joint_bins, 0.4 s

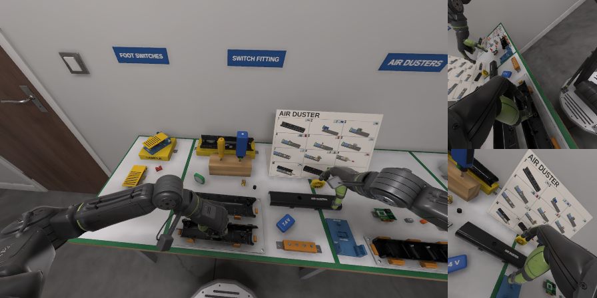R joints 36 78 -50 127 44 -62 56, 425 -322 145, 1 -1 -100, 100 -3 1, 88, tips 15 -5 124, 23 99 126, 6 98 125, -10 40 66, -21 39 60. L joints 40 44 -65 128 67 -65 -19, 285 46 91, -1 -1 -100, 2 100 -1, 8, tips 15 -30 124, 15 -62 125, 7 -45 62, -10 -43 56, -22 -41 51. Torso joints 465. Base. Camera 103 5 637, 71 5 -70, 7 -100 0

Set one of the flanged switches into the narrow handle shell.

128 128 128 128 128 128 128 235 128 128 128 128 128 128 128 128 128 128 128 128 128 128 128 118 123 121 116 117 138 120 0 128 128 128 128 128 128 128 128 128 128 128 128 128 128 128 128 128 128 128
